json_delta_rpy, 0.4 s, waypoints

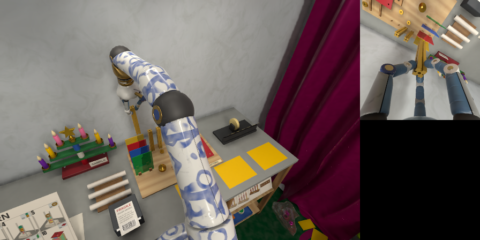R 679 21 384, 17 -1 -98, 2 100 -1, 21, tips 0 -17 146, 17 9 146, -17 9 146. Base. Camera 16 113 858, 68 -34 -65, -45 -89 0

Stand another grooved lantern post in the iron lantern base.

{"arm": {"position": {"x": 7.1, "y": 23.7, "z": 11.9}, "rotation": {"roll": 0.1, "pitch": 0.0, "yaw": -0.1}, "grip": 0.05, "thumb": {"thumb_x": 0.0, "thumb_y": 6.7, "thumb_z": -3.0}, "index": {"index_x": -10.7, "index_y": -5.3, "index_z": -5.0}, "middle": {"middle_x": 11.0, "middle_y": -5.0, "middle_z": -5.0}}, "base": {"forward": 0.0, "left": -0.4, "turn_left": 0.0}}
